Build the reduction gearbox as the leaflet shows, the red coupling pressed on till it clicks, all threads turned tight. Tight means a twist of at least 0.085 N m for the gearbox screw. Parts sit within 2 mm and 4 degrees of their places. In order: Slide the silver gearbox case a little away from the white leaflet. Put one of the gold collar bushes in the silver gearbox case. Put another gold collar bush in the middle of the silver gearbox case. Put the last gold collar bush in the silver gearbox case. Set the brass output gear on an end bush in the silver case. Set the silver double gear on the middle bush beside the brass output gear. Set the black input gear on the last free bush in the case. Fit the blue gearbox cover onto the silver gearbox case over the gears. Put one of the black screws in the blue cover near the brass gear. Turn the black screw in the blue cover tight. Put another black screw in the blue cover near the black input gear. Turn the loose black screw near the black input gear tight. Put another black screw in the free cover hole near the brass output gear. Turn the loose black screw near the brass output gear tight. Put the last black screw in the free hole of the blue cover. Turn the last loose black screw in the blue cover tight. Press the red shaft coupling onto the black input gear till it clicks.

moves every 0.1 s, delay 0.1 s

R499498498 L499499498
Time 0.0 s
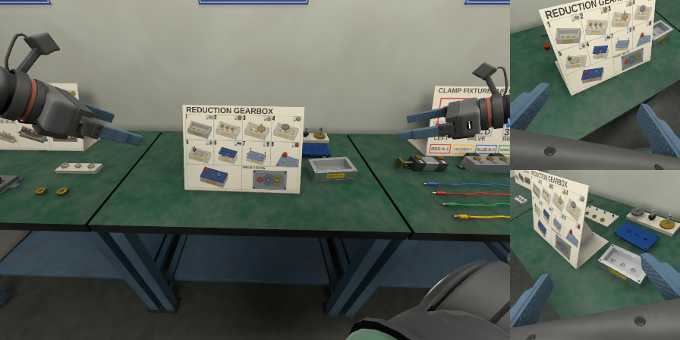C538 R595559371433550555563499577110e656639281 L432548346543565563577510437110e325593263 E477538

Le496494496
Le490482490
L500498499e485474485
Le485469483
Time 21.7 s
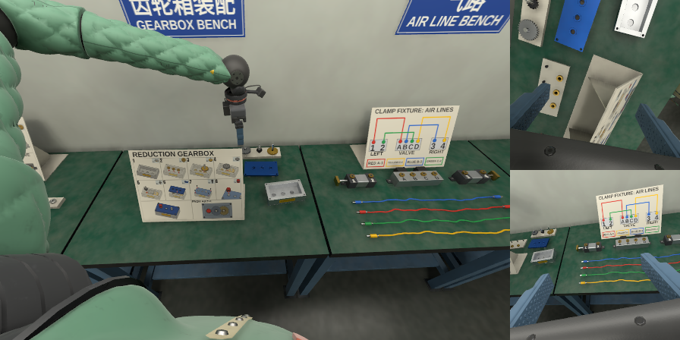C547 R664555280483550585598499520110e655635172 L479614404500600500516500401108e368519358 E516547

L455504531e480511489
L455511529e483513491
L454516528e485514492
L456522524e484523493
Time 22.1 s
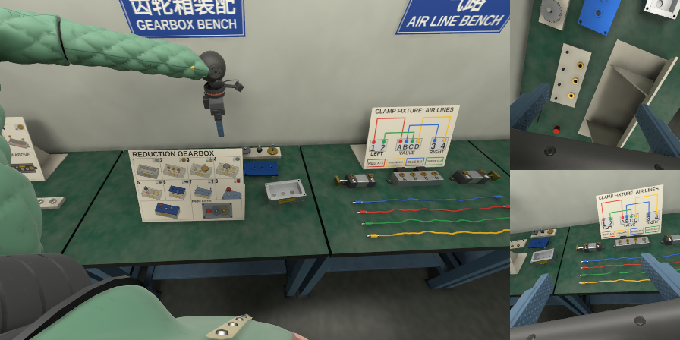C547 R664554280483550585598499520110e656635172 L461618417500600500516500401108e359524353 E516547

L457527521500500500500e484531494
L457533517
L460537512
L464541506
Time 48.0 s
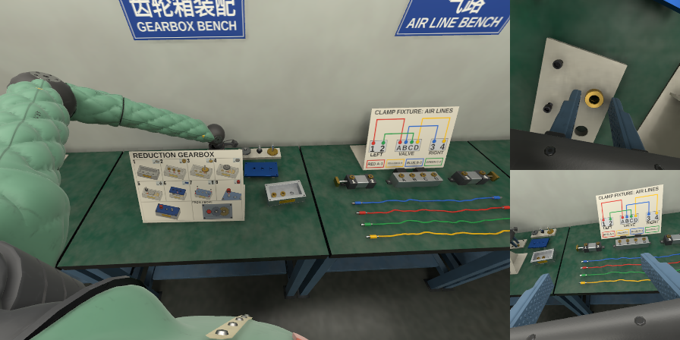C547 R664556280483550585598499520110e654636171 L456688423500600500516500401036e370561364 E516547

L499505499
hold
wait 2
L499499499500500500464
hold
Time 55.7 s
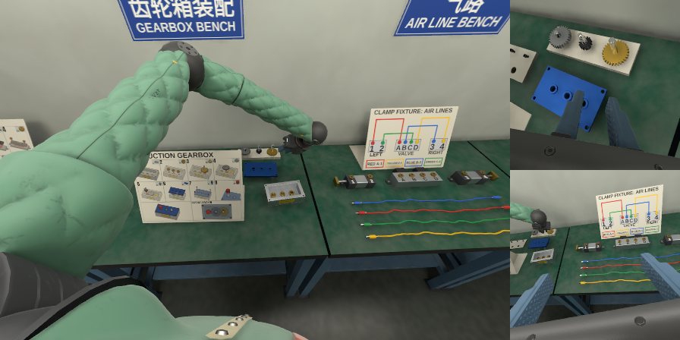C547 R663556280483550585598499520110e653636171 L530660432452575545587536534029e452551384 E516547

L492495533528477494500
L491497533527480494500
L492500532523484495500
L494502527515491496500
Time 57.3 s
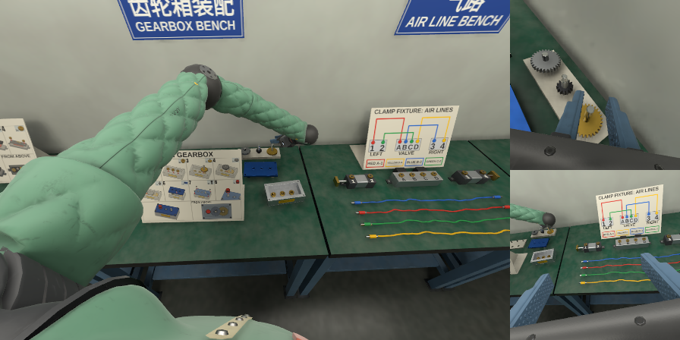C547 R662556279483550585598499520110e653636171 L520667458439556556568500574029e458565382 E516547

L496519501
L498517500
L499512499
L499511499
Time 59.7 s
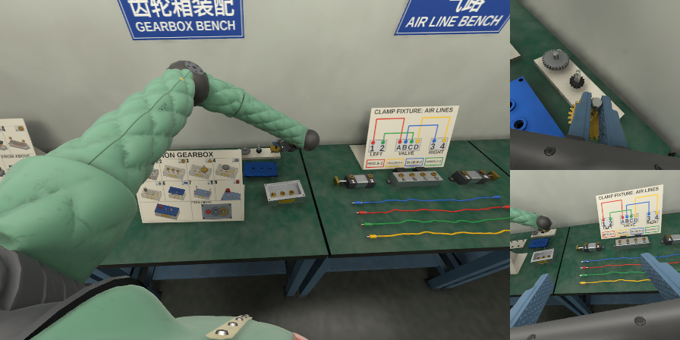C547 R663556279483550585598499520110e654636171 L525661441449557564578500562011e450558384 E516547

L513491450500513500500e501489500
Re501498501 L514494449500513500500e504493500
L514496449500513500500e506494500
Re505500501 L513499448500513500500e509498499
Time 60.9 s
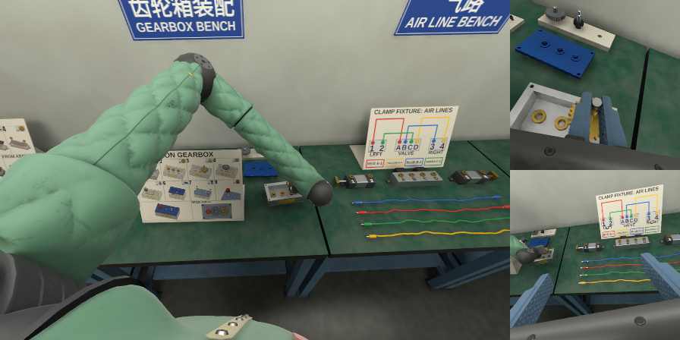C547 R663556280483550585598499520110e653636171 L539665392479556580597500525011e457557384 E516547

hold
hold
hold
L499505499
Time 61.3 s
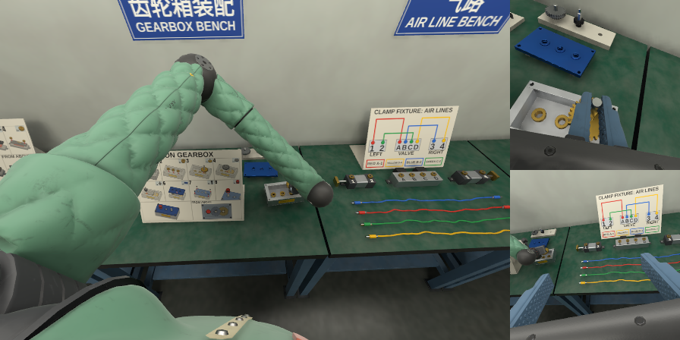C547 R662556280483550585598499520110e654636171 L539665392479557580597500526011e457557384 E516547

L499512499
L499516498
L499515499
L499513499
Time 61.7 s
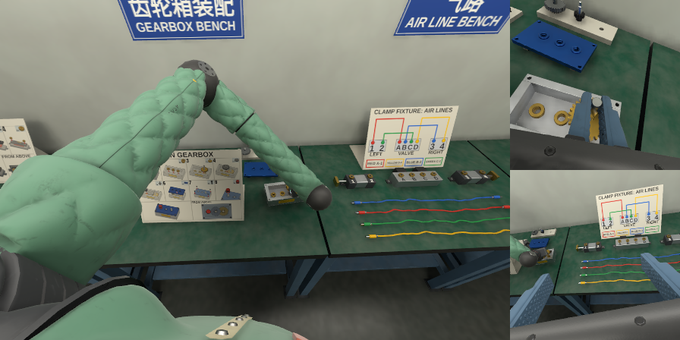C547 R663556280483550585598499520110e653636171 L539672391479557580597500526011e458562383 E516547

L499509499e509508498
L499506499
L499506499
L499507499
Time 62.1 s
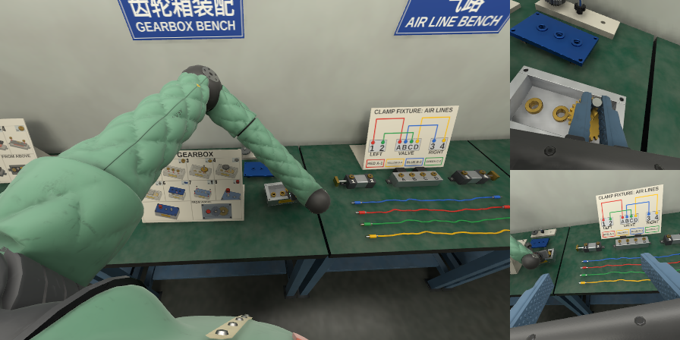C547 R663556280483550585598499520110e654636171 L539676391479557580597500526011e460564383 E516547

L499507499
hold
hold
hold
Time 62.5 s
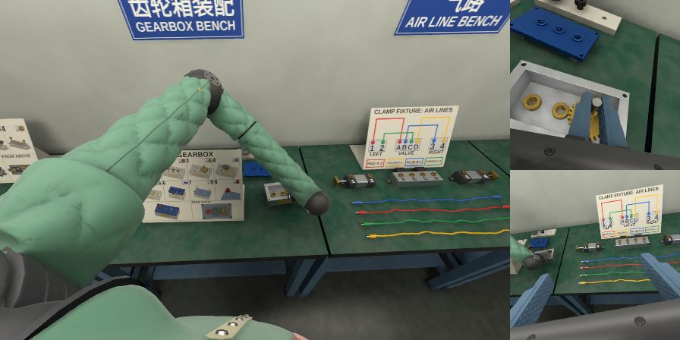C547 R662556280483550585598499520110e654636171 L539678391479557580597500526011e460566383 E516547

hold
L499499499500500500515
hold
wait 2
L499495499
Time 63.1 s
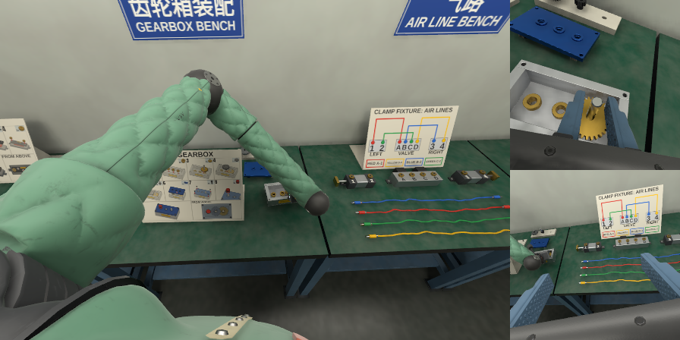C547 R663556280483550585598499520110e654636172 L539678391479557580597500526026e460566383 E516547

L499488499
L498478500
L497470501e497480502
L493462506499502500500e490469503
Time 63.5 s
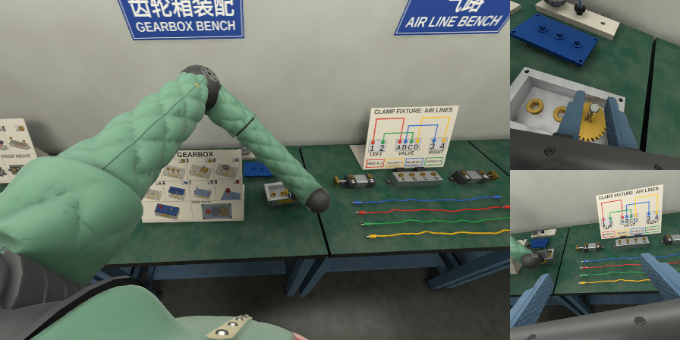C547 R662556280483550585598499520110e654636171 L539670391479557580597500525026e458560383 E516547

L487456513496505501500
L480456522494507501500
L473462528493509501500e453459501
L468470534492511501500e448463498
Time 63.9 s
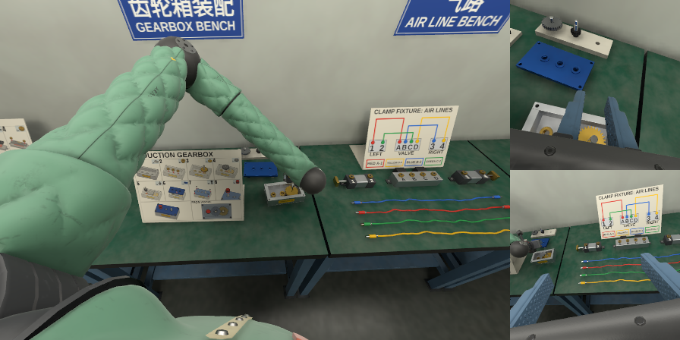C547 R662556280483550585598499520110e653636172 L533655398485561578598502518026e448548385 E516547

L466477537492511501500e447469495
L465484539493511500500e445480493
L465490539494512500500e437500492
L463493540494512500500e429516489
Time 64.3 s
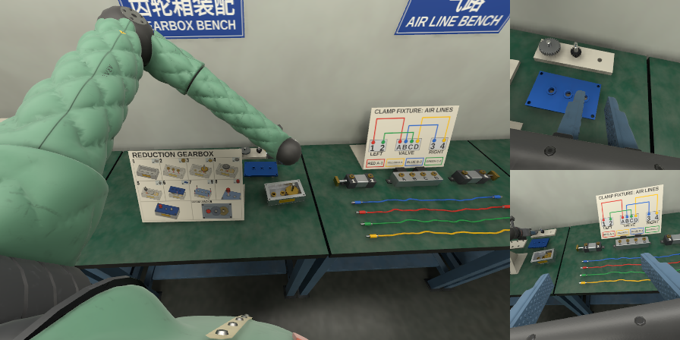C547 R663556280483550585598499520110e654636171 L518647416498570572600505499026e417534382 E516547

L461499541494512500500e435520487
L462503541495512499500e443523485
L463505541495513499500e449519484
L463512539496513499500e461517486
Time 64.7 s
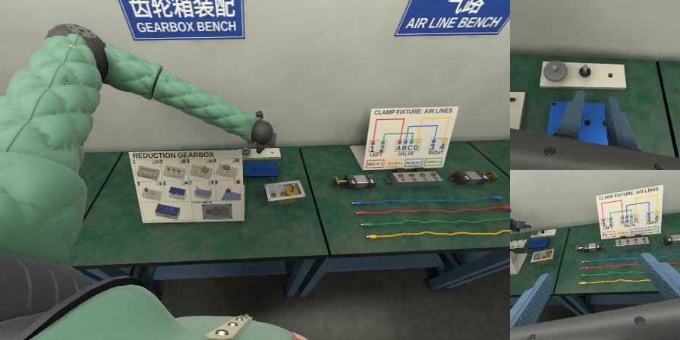C547 R663556280483550585598499520110e654636171 L503648433510576565598504481026e392542375 E516547

L465514539496513499500e467519487
L466520537497512499500e476520490
L469527532498510498500e486520494
Re502496501 L475527526498507498500e491525496
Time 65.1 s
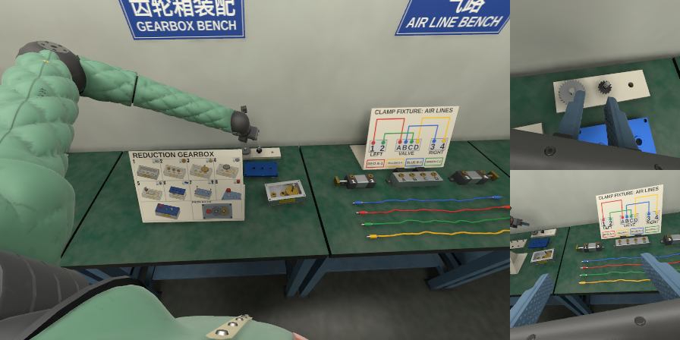C547 R664555280483550585598499520110e655636171 L490656448521578559594501465026e380548370 E516547

L482525518499504499500e496525498
L489518509e502518501
Re502498501 L496508502e505509502
Le506504503
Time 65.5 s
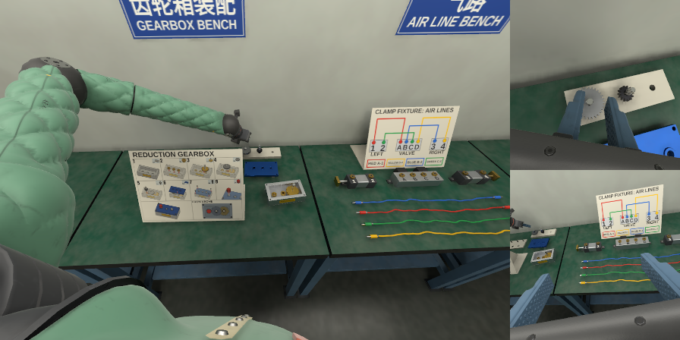C547 R664555279483550585598499520110e655636171 L485664453524579557592500461026e378554368 E516547

L499498499
hold
hold
L500505502
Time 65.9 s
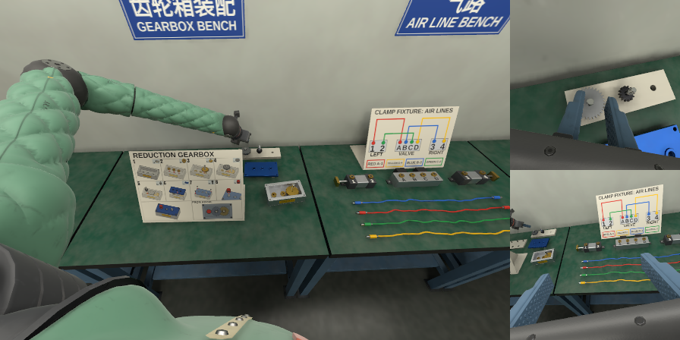C547 R664556280483550585598499520110e654636171 L485664454524579557592500461026e378555369 E516547

L501512504
L502517506
L502516507
L501517505
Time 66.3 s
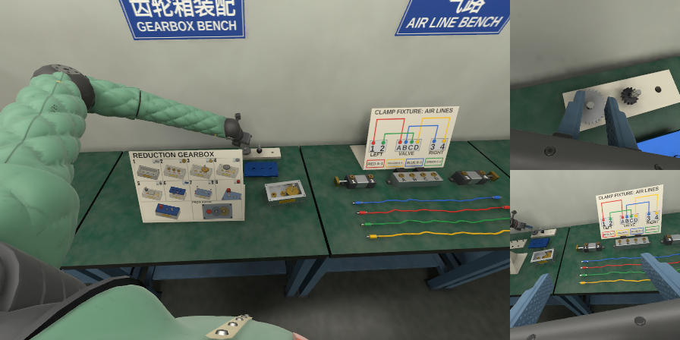C547 R664556280483550585598499520110e654636171 L486670456524579557592500461026e380558370 E516547

L499518502e514511506
L499515500500500500500e512508505
L499512499
L499511499
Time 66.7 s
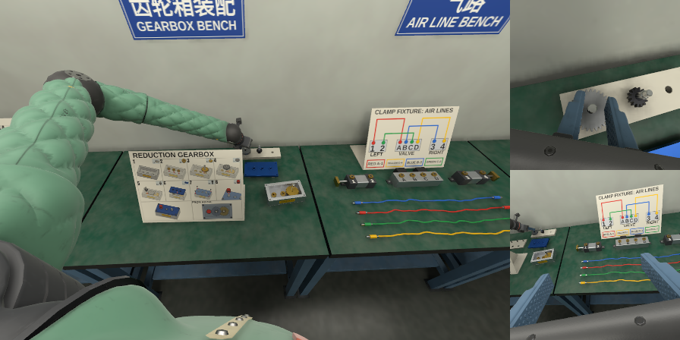C547 R664556279483550585598499520110e654636171 L486678457524579557592500461026e384563371 E516547

L499510499
L499505499
hold
hold
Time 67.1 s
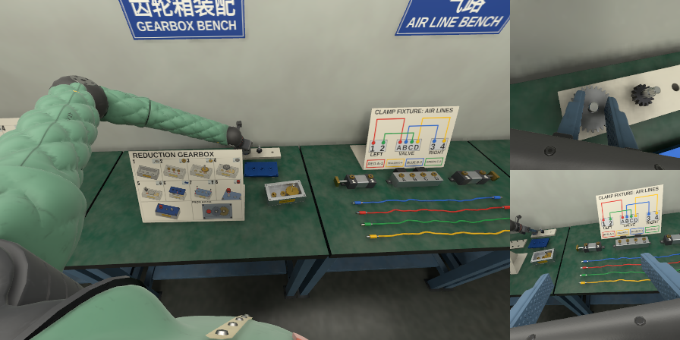C547 R664556280483550585598499520110e654636171 L486680457524579557592500461026e384565371 E516547

L498499499500500500474
hold
hold
hold
hold
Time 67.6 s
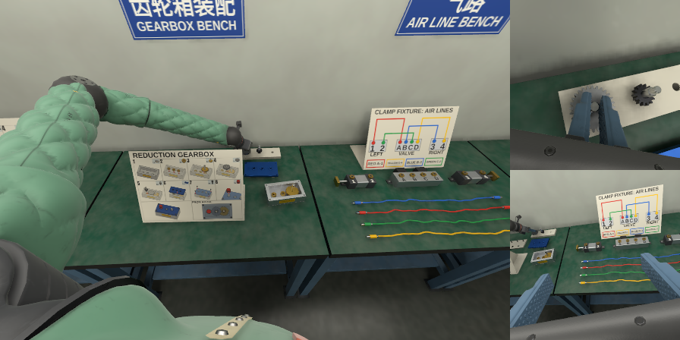C547 R664556280483550585598499520110e654636171 L486681457524579557592500461011e384565371 E516547

hold
L499497499
L499491499
L499484499
L499480498
L501478494e500489501
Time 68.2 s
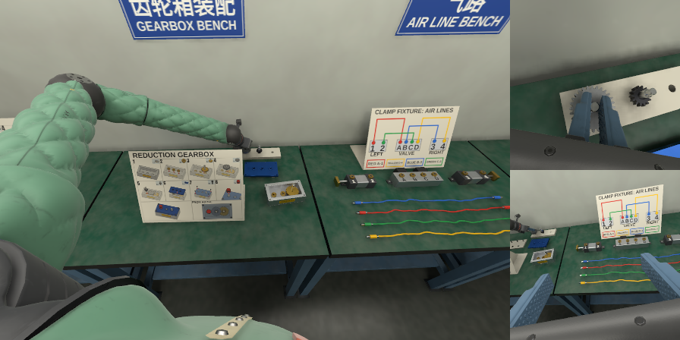C547 R664556279483550585598499520110e654636171 L486676456524579557592500462011e382563370 E516547

L507475487e502487502
L515471479e504487503
L525466477500499500500e509488505
L532463478500498500500e514487507
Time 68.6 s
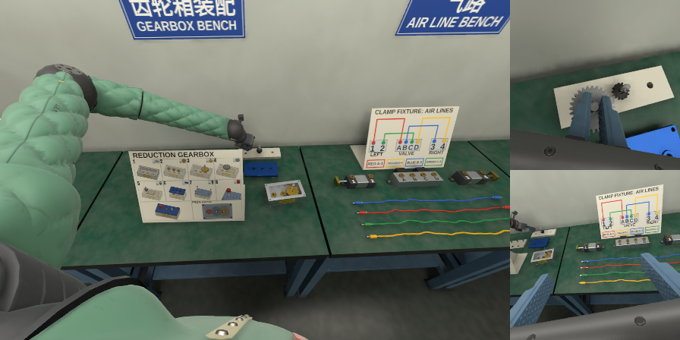C547 R664556279483550585598499520110e655636171 L492665450523579557593500462011e382557370 E516547

L537463477e518485509
L536467473500498500500e519489509
L535472466500498500500e520493509
L532475462500498499500e519494508
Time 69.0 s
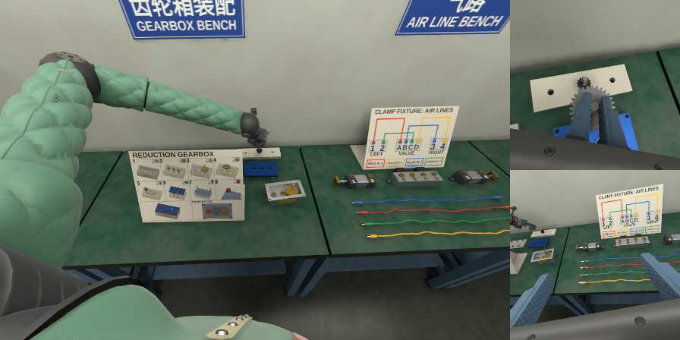C547 R664556280483550585598499520110e654636171 L508652439521579558594500465011e387551373 E516547

L529484456500498499500e520497508
L525489452500498500500
L522496449
L520502448500498500500e520509508
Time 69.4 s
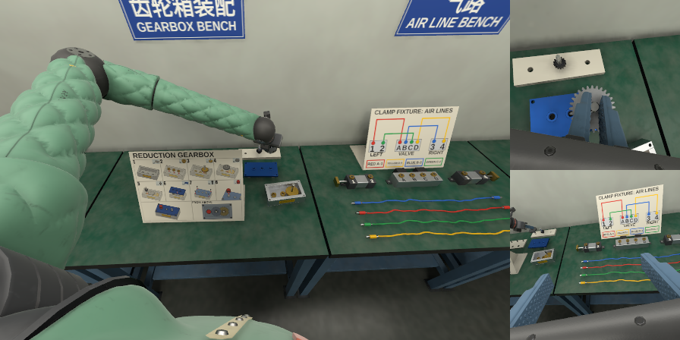C547 R663556280483550585598499520110e654636171 L519648420520579558594500467011e393552376 E516547

Re503498501 L517509449e522513508
L516513449500498500500e522518507
Re499497500 L514517451500498500500e524521507
L513524452500498500500e527525507
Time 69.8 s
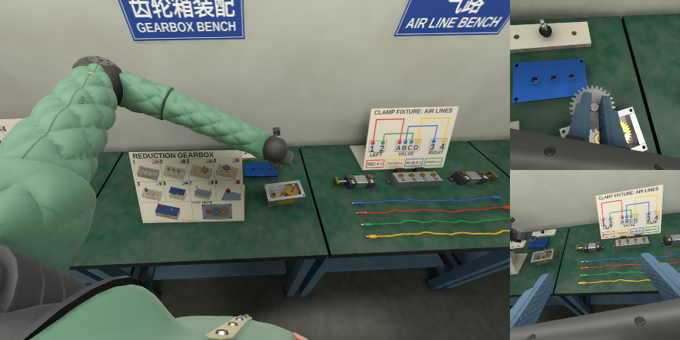C547 R663557280483550585598499520110e653637171 L526654399518579559595500470011e401559378 E516547

L511529460e527529505
L511527471500499499500e524524504
L506523489
L500515504
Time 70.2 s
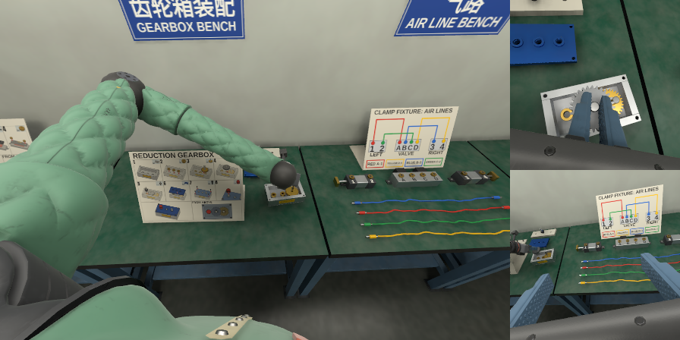C547 R663556280483550585598499520110e654636172 L531665387518579559596500471011e409568380 E516547

L498506507
L498501502500500500500
hold
hold
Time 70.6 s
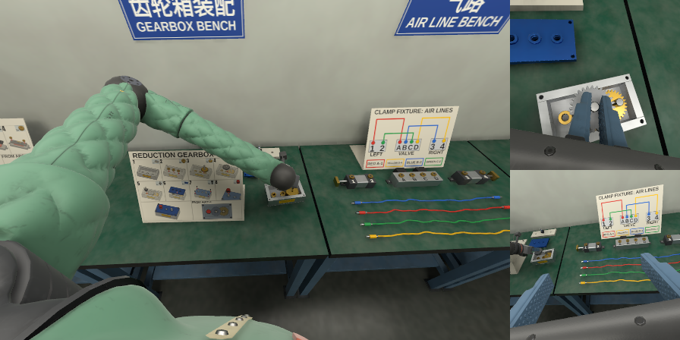C547 R663556280483550585598499520110e654636171 L531667389518579559596500471011e409569380 E516547

L499504499
L499511499
L499515499
L499515499e509510500
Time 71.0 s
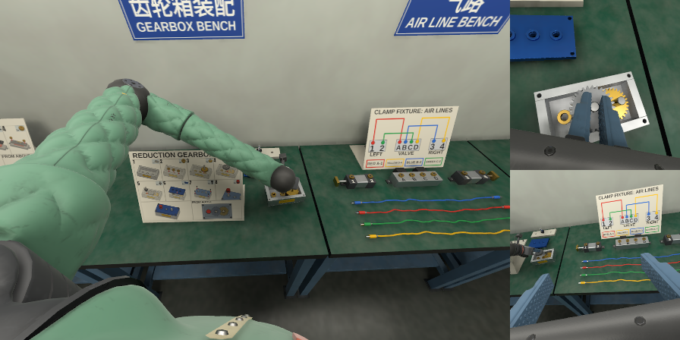C547 R663556280483550585598499520110e654636172 L531671389518579559596500471011e410572380 E516547

L498512499e508508500
L499509499e507507500
L498507498e506506500
L499506499
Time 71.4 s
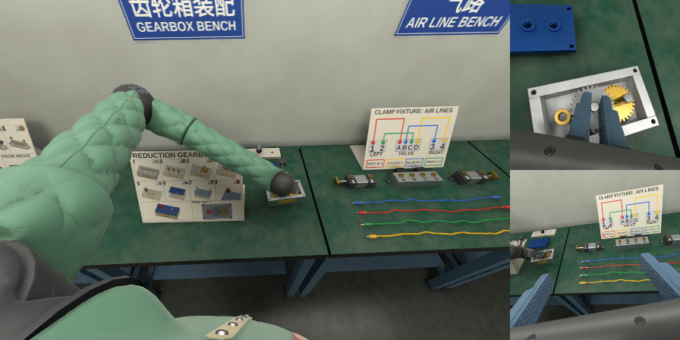C547 R663556280483550585598499520110e654636171 L531677389518579559596500471011e412575379 E516547

L498507499
L498507499500499500500
hold
L499500499
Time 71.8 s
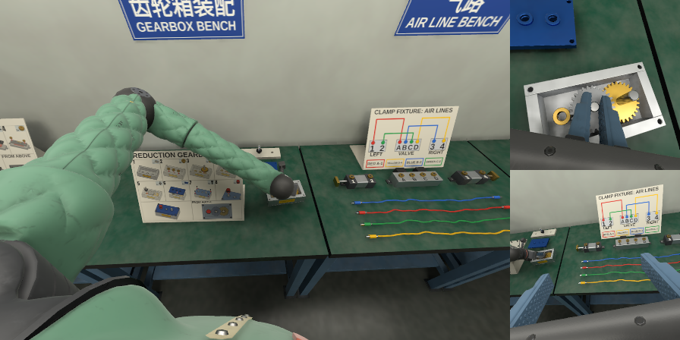C547 R663556280483550585598499520110e654636171 L530680389517579559596500472011e412577379 E516547

hold
hold
L499499499500500500512
hold
hold
